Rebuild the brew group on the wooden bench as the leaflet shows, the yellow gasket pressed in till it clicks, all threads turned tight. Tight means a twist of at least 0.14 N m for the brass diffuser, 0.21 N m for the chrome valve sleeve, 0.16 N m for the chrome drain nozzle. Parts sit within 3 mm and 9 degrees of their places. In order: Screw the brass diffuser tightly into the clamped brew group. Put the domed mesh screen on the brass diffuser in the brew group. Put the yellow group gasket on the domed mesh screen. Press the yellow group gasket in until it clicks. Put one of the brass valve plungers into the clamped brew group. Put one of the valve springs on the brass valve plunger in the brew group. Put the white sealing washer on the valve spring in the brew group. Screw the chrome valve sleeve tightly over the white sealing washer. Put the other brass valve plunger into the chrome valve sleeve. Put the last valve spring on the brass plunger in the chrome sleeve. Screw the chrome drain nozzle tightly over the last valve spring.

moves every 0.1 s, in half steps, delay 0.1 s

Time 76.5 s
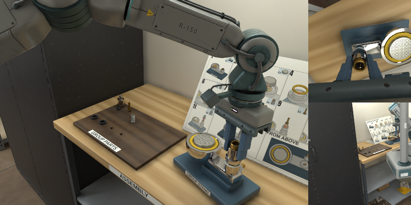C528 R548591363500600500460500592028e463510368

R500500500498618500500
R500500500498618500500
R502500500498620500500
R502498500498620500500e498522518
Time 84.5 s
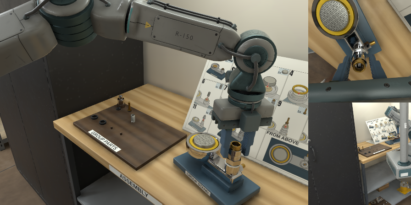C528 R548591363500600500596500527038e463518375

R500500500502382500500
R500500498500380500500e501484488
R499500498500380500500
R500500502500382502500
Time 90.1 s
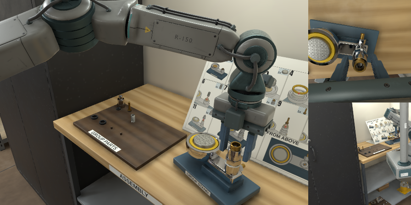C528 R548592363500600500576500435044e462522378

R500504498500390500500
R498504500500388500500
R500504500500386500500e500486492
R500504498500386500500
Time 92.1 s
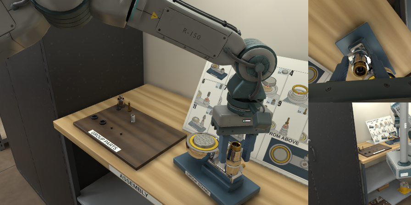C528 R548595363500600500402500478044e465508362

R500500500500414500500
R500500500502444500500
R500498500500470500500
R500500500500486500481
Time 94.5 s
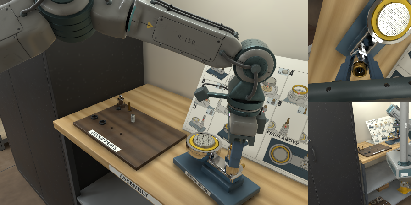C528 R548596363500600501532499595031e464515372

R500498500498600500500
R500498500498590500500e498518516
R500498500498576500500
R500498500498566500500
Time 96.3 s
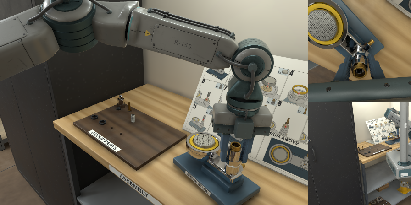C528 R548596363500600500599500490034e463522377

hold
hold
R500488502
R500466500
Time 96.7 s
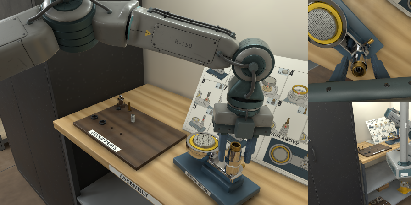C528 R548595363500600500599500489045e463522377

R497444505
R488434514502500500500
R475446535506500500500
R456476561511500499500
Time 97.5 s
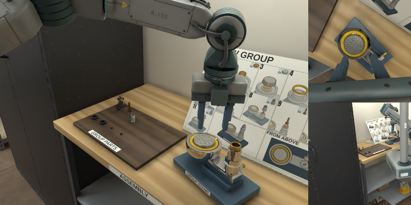C528 R536583380501600509599500489045e450510386

R435516587515498500500e442478535
R436516589515500500500
R437514587515500500500
R437514585515498500500
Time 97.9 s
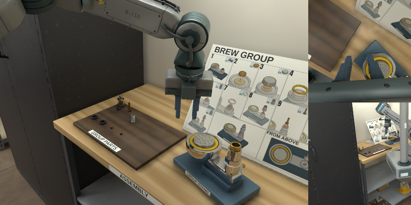C528 R523587398502598519599500490031e437505393

R437514587513498499500e444488525
R437514587513500497500e444492525
R435514587515500498500e447490522
R435514585515498500500e450490516
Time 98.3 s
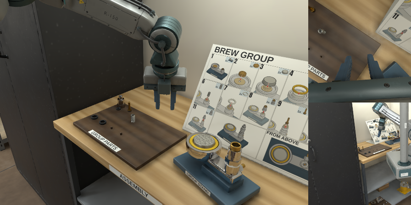C528 R509590417503596529600500490031e425502398

R437514585513498499500e453492515
R439514588513500499500e453494513
R437514587515500498500e455496513
R437514585515498498500e457500514
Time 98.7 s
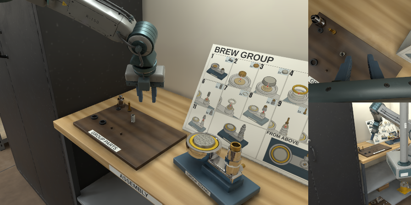C528 R495593435503592538600500491031e415500402

R441516580513498499500e462504513
R449518572511500499500e470506511
R462520554509500498500e479508511
R475524535506500500500e489512510
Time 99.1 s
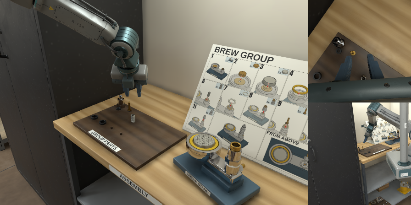C528 R483596452504588547600500491031e407501404

R487520517504500501500e496512507
R496510507
hold
hold
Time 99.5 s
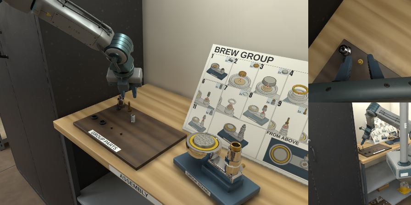C528 R479600457504587549600500491031e405503406

R500514498
R499528498
R500532500
R500526500
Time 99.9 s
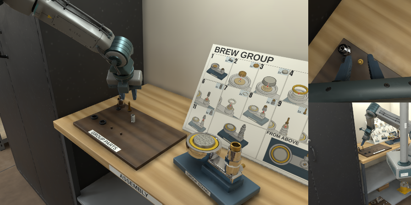C528 R479603457504587550600500492031e406504407

R500516500
hold
hold
hold
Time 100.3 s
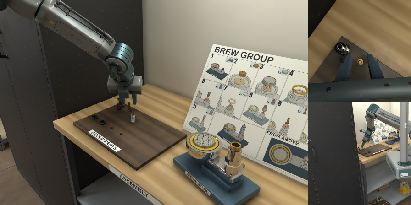C528 R479607457504587550600500492031e407506407

R500500500500500500468
hold
hold
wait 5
R501478494
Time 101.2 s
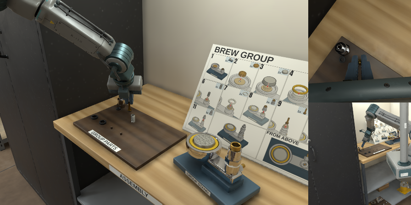C528 R479607457504587550600500492006e407506407

R508458485500504500500
R527452459498510500500e498472485
R546460433498518501500e508476484
R558466418498522501500e519476480
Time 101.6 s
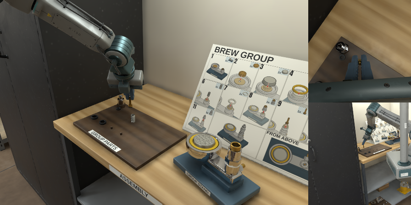C528 R481600453506587549599500488006e406502405

R561470412496524501500e524478479
R560472410496524501500e526482480
R560474410496524501500e528484480
R562474408498524501500e530486481
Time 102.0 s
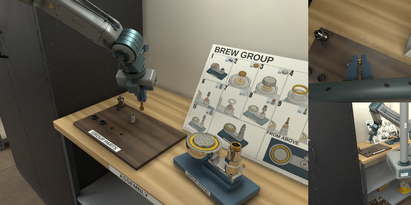C528 R494594435513588545596500472006e411497401

R562474409498524501500e532490481
R562472410498524500500e532490481
R559472412498524500500e532492479
R560474410498526500500e535494478
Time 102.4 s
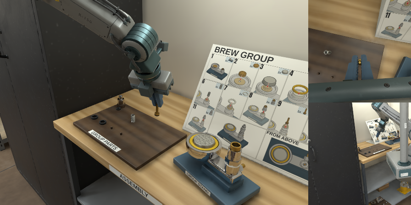C528 R507588416520589541589500455006e418494397

R562474410500524498500e536496478
R562474410500524498500e539496477
R562474410500524498500e541498477
R560472410500524498500e541500475
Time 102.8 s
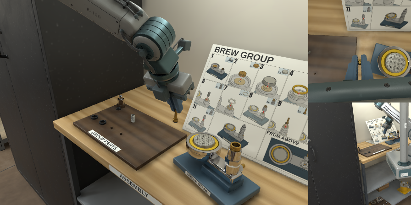C528 R520582397528589536580500440006e426493392

R560472410500524498500e542502473
R562472410503524497500e544506472
R561474412503524497500
R556478419503522497500
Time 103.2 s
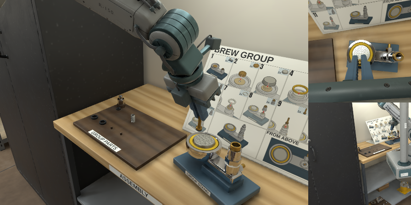C528 R533576378535588532568500427006e435494386

R547482427503520497500
R536492447503516497500
R525504465500510498500e523514491
R512506485e513512499
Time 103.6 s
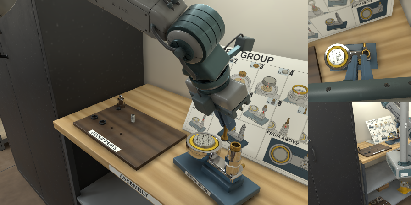C528 R544573363541587528557500418006e443495380

Re504506501
hold
hold
R513502507
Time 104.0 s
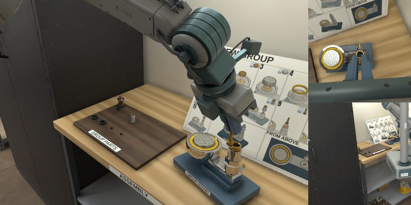C528 R545574361542587527555500417006e445496380

R525502515
R523502514
R514502510
R505506503
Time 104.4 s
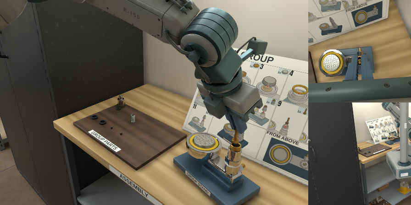C528 R549574363542587527555500417006e447498380

R502510500
R500518500
R498524500
R500528500
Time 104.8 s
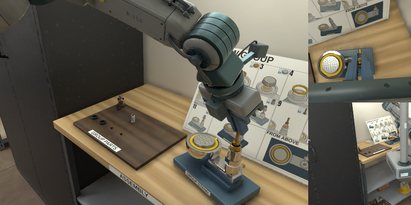C528 R550576364542587527555500417006e447500380

R500528498
R499518498
R498506500e500508506
hold
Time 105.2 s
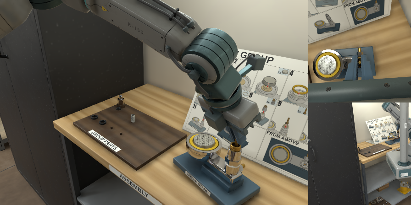C528 R550582363542587527555500417006e449501380

hold
R500500500500500500513
hold
hold
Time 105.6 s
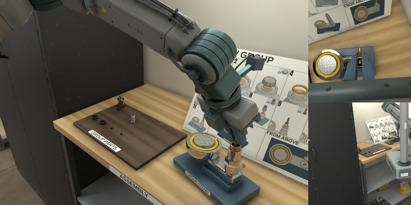C528 R550582363542587527555500417019e449502381

hold
R500496500
R500478502
R494460509500498500500
R471462532500490502500
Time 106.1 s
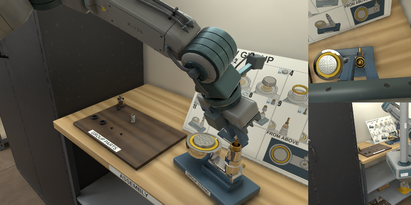C528 R550580364542587527555500416019e448501381

R448480557497482503515
R436502575495478503500e448482532
R432518580495476503500e449490537
R432528580497476503500e452492533
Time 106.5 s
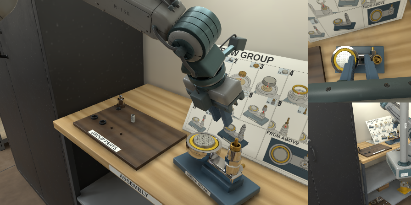C528 R540575374538588530564499423019e440496384

R430528579497476503500e454492528
R430528579497476503500e452494525
R430528579498474501500e455496524
R430528579500474502500e457498524
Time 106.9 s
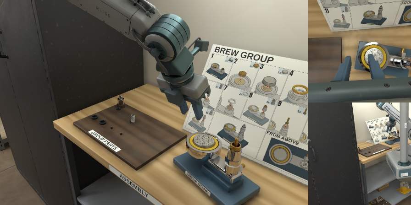C528 R526581391530589534577499436034e429494390

R430528579500476502500
R430530579500476502500
R430530579500476502500
R432528580500474502500e462506519
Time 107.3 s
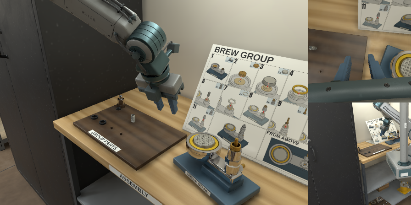C528 R511587408523590538587499451034e420494395

R432528580502474500500e464510522
R433528578502476500500e464510520
R433528576502476500500e467508516
R440528567502478500500e473510516
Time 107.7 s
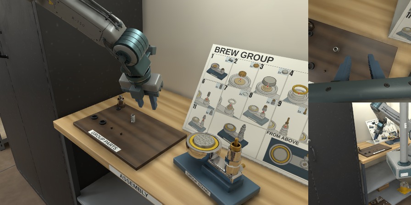C528 R496594425515590542595500468034e412495399

R451528556502482500500e480512515
R467530539502488500500
R480528524502492500500
R491518510
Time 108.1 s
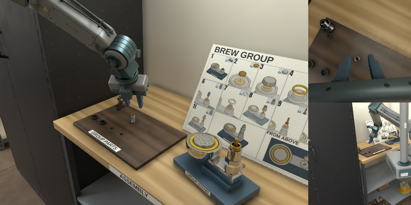C528 R485600437509589544598500480034e408498403

hold
hold
hold
hold
R500514498
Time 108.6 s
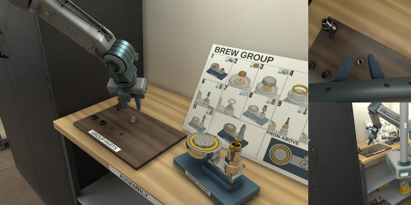C528 R484602439508589545598500482034e408499403

R500528498
R502534499
R500528500
R500516498
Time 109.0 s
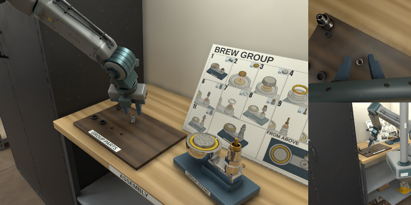C528 R484608438508589545598500482034e410501404

R500506498
hold
hold
R500500500500500500466
hold
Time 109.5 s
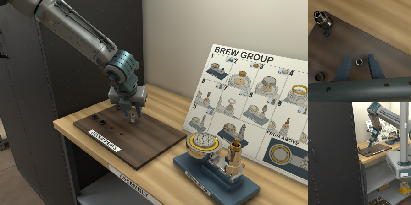C528 R484609438508589545598500482034e410503405

hold
hold
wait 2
R501480496e490492498
R507458489500504500500
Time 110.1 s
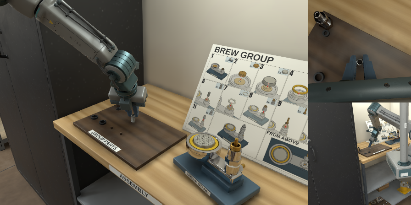C528 R484609438508589545598500482013e410503405

R525450467498510500500
R545452443498516501500
R560458426497522503500e524482479
R564464419498524501500e527488482
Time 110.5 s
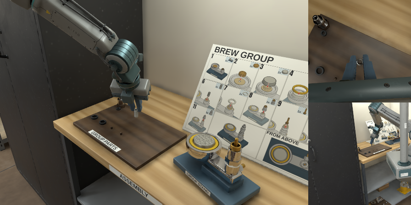C528 R489600432511589543597500475013e411497401

R562468419498524501500e529490483
R564466419498524501500e532490481
R564464419498524500500e532492481
R563466421498524500500
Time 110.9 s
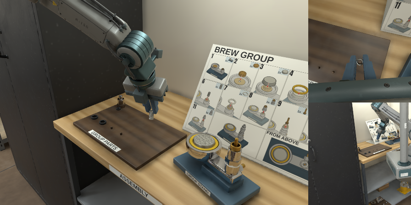C528 R503592415517590539591501459013e417495397

R563466421498524500500
R564466419498524500500
R564466419500524498500e538500481
R564466419500524498500e540504481
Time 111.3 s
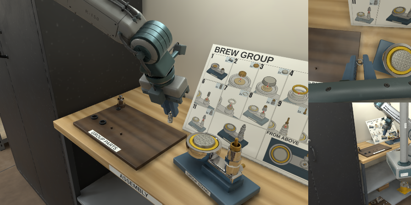C528 R517585398524591535582500443013e425493392

R564466419500524498500e541504477
R564466419500526498500e542504473
R564466419500526498500e542506472
R561466421500524498500e544506472
